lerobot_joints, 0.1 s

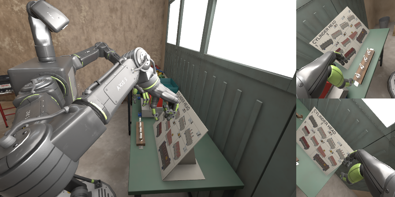R joints 103 81 -77 125 81 -84 44, 413 -326 1136, -1 0 -100, 100 1 -1, 25, tips 15 27 124, 24 67 126, 6 67 125, -10 40 66, -21 39 60. L joints 113 45 -124 112 97 -29 14, 453 90 994, -8 -11 -99, -64 77 -3, 55, tips 15 -12 124, 24 -82 126, 6 -82 126, -10 -40 66, -22 -39 60. Torso joints 450. Base. Camera 204 -732 1403, 32 86 -40, 94 -34 3
{"right_j1.pos": 103.0, "right_j2.pos": 80.7, "right_j3.pos": -77.0, "right_j4.pos": 124.9, "right_j5.pos": 81.0, "right_j6.pos": -83.6, "right_j7.pos": 43.9, "right_grip.pos": 26, "right_thumb_x.pos": 14.7, "right_thumb_y.pos": 27.0, "right_thumb_z.pos": 124.2, "right_index_x.pos": 24.1, "right_index_y.pos": 66.8, "right_index_z.pos": 125.6, "right_middle_x.pos": 6.1, "right_middle_y.pos": 66.6, "right_middle_z.pos": 125.4, "right_ring_x.pos": -9.9, "right_ring_y.pos": 39.9, "right_ring_z.pos": 65.9, "right_little_x.pos": -21.2, "right_little_y.pos": 38.8, "right_little_z.pos": 59.6, "left_j1.pos": 112.6, "left_j2.pos": 44.9, "left_j3.pos": -123.9, "left_j4.pos": 112.5, "left_j5.pos": 97.0, "left_j6.pos": -28.6, "left_j7.pos": 14.3, "left_grip.pos": 57, "left_thumb_x.pos": 14.9, "left_thumb_y.pos": -12.1, "left_thumb_z.pos": 124.5, "left_index_x.pos": 23.9, "left_index_y.pos": -81.8, "left_index_z.pos": 125.5, "left_middle_x.pos": 5.9, "left_middle_y.pos": -81.8, "left_middle_z.pos": 125.6, "left_ring_x.pos": -10.1, "left_ring_y.pos": -40.1, "left_ring_z.pos": 66.3, "left_little_x.pos": -21.6, "left_little_y.pos": -38.6, "left_little_z.pos": 59.6, "t1.pos": 449.7, "forward.pos": 0.0, "left.pos": 0.0, "turn_left.pos": 0.0}

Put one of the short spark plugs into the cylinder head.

{"right_j1.pos": 103.0, "right_j2.pos": 80.7, "right_j3.pos": -77.0, "right_j4.pos": 124.9, "right_j5.pos": 81.0, "right_j6.pos": -83.6, "right_j7.pos": 43.9, "right_grip.pos": 26, "right_thumb_x.pos": 14.6, "right_thumb_y.pos": 27.1, "right_thumb_z.pos": 124.2, "right_index_x.pos": 24.2, "right_index_y.pos": 67.1, "right_index_z.pos": 125.6, "right_middle_x.pos": 6.1, "right_middle_y.pos": 67.1, "right_middle_z.pos": 125.5, "right_ring_x.pos": -10.0, "right_ring_y.pos": 39.9, "right_ring_z.pos": 65.7, "right_little_x.pos": -20.9, "right_little_y.pos": 38.8, "right_little_z.pos": 59.6, "left_j1.pos": 110.2, "left_j2.pos": 44.7, "left_j3.pos": -124.2, "left_j4.pos": 115.1, "left_j5.pos": 78.1, "left_j6.pos": -28.4, "left_j7.pos": 39.2, "left_grip.pos": 58, "left_thumb_x.pos": 15.4, "left_thumb_y.pos": -11.3, "left_thumb_z.pos": 124.4, "left_index_x.pos": 23.9, "left_index_y.pos": -81.9, "left_index_z.pos": 125.5, "left_middle_x.pos": 5.8, "left_middle_y.pos": -82.3, "left_middle_z.pos": 125.6, "left_ring_x.pos": -10.1, "left_ring_y.pos": -40.1, "left_ring_z.pos": 66.3, "left_little_x.pos": -21.3, "left_little_y.pos": -38.6, "left_little_z.pos": 59.6, "t1.pos": 449.3, "forward.pos": -0.1, "left.pos": -0.1, "turn_left.pos": 0.0}
